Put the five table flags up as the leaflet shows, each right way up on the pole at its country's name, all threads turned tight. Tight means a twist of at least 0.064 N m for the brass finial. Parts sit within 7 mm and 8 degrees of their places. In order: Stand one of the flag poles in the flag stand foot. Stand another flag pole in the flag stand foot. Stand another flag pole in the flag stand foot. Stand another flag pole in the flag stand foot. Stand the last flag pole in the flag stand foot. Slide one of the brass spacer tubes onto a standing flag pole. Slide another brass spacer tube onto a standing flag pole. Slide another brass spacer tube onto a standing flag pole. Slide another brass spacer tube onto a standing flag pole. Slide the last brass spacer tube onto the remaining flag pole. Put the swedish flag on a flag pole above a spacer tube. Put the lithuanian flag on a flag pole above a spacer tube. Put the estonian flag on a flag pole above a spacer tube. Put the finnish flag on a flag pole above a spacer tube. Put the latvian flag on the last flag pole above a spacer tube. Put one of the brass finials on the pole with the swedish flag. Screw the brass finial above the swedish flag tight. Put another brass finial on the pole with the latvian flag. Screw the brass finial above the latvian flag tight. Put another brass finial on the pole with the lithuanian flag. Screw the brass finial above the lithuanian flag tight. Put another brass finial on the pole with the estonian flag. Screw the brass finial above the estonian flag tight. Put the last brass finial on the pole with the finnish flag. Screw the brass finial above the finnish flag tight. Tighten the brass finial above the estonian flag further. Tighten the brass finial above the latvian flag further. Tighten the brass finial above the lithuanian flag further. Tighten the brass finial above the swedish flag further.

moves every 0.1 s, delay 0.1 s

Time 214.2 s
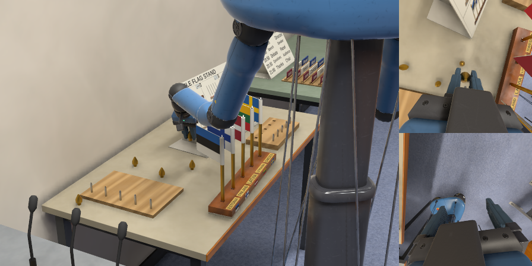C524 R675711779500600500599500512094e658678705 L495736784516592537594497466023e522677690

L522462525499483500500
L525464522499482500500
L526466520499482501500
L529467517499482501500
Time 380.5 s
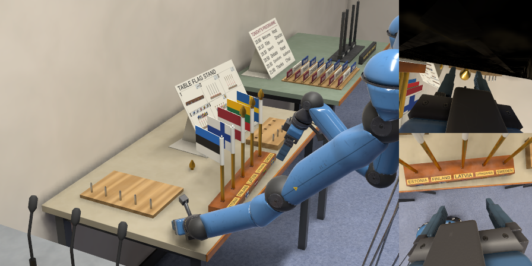C524 R579731733467590528538485591094e648722673 L487773681472547584405500468046e559698599

hold
L500499500500500500468
hold
hold
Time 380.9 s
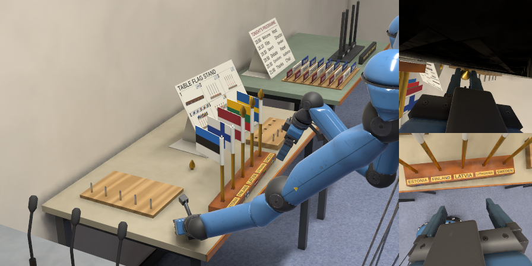C524 R579731733467590528538485591094e648722673 L487773681472547584405500468024e560699599

hold
hold
L500490500
L500479500
L501474499
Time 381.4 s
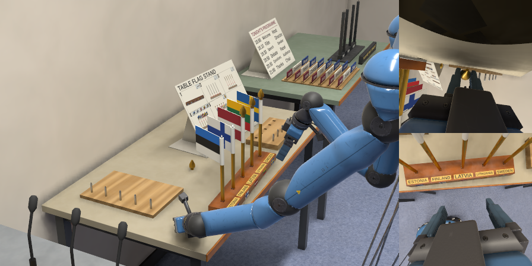C524 R578731733467590528538485591094e648722673 L487770681472547584405500468023e562701598

L501472500
L501470500500501501500
L501467501497501502500
L503469503488502506500
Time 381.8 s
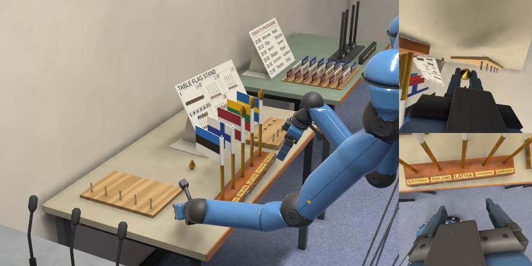C524 R579731733467590528538485591094e648722673 L487757681472548583405499469023e570707593

L505473504479503510500
L505476503472503515500
L504480501468503519500
L503482500467504522500
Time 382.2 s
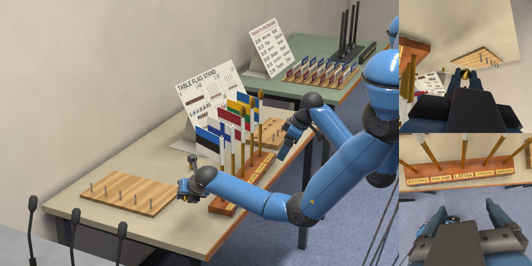C524 R579731733467590528538485591094e648722673 L489746682465567565407472478023e574709596

L503482500467506524500
L504481500468509525500
L506480501468512525500
L508477503469515525500
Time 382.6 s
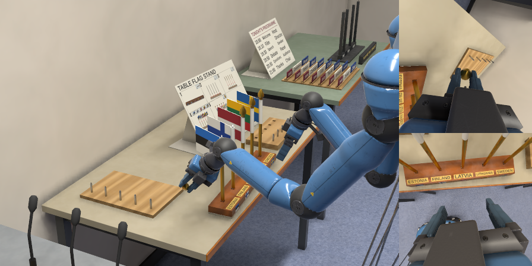C524 R578731733467590528538485591094e648722673 L491738682443575534423437510023e578707604

L510474506471517524500
L513471512471518522500
L515467518469520519500
L517463522469521516500
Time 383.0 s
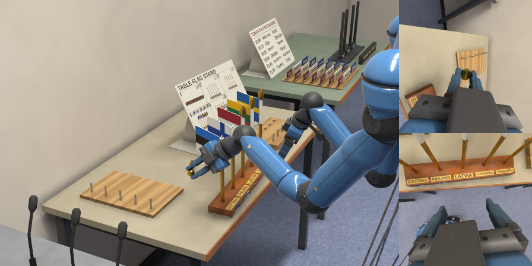C524 R579731733467590528538485591094e648722673 L496726686425564519456431558023e583707610

L519462525470521513500
L521461528472521510500
L522462528473521508500
L525465528474521506500
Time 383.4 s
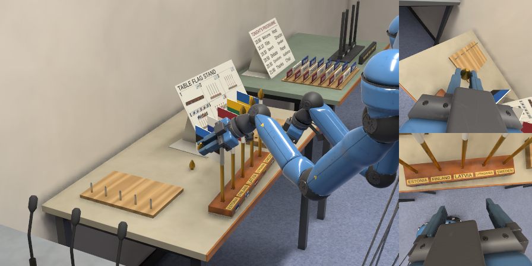C524 R579731733467590528538485591094e648722673 L505709698420558517492461592023e586702619

L529469528475520503500
L531479525478517501500
L529494518482513500500
L521502510489508499500
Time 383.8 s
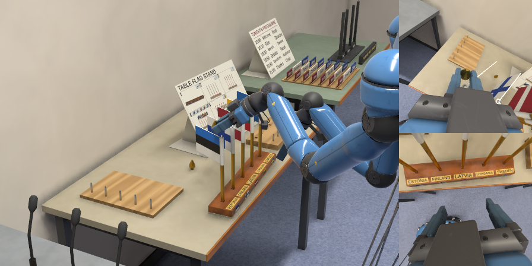C524 R579731733467590528538485591094e648722673 L517698709423561518520496598023e588694629

L509502504496503499500
L501500500499501500500
L499500499
hold
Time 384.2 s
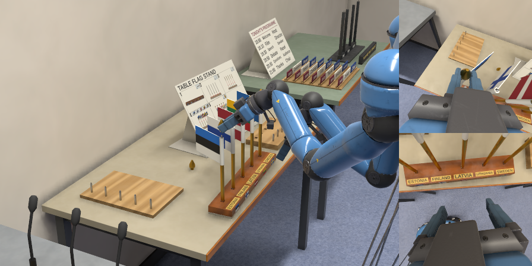C524 R579731733467590528538485591094e648722673 L521698711424563518525503597023e590693631

hold
L500501498
L500503496
L500505497
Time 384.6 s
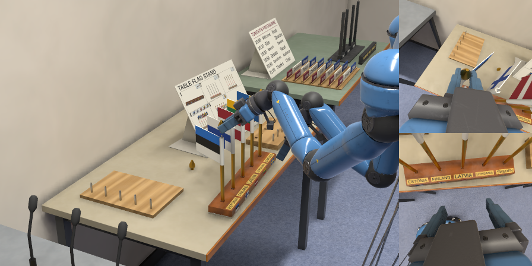C524 R579731733467590528538485591094e648722673 L521699711424562518525503597023e590693631

L500507499
L500508500
L501509500
hold
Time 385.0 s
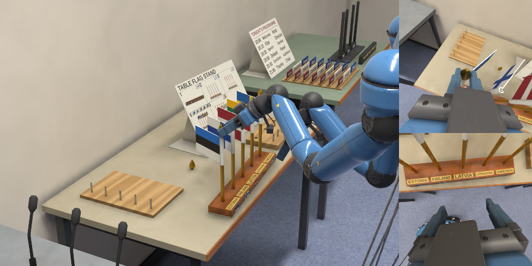C524 R579731733467590528538485591094e648722673 L521702710424562518525503597023e591695630

hold
L500502499
hold
L499502500500502499500
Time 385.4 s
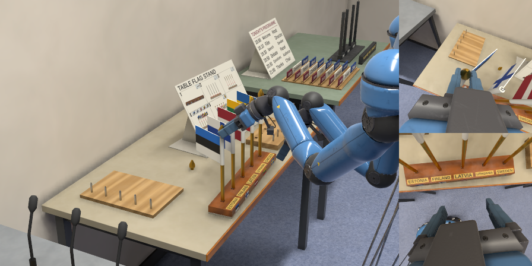C524 R579731733467590528538485591094e648722673 L521703710424562518525502597023e591695629

L499502500500513499500
L499502500501525500500
L499501500502531500500
L499501500501532499500
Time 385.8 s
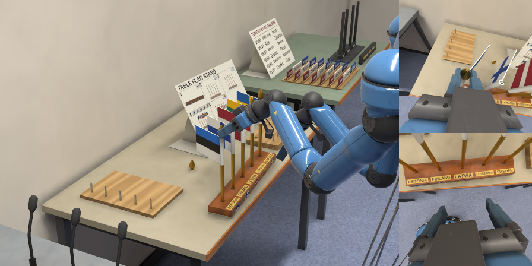C524 R579731733467590528538485591094e648722673 L521703710431562537548501588023e590700624

L500501500501532499500
L500501501501532499500
L501501501501532499500
R500500500 L501501500501532499500
